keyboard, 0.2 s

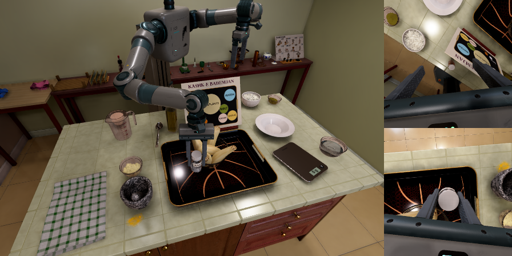R 11 599 489, 0 97 -25, -100 0 -1, 47. L 256 404 1062, 0 100 0, -53 0 -85, 128. Base. Camera 777, -1 65 76, 100 1 0

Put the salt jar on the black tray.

R> a15 f32 s14 e2 x10
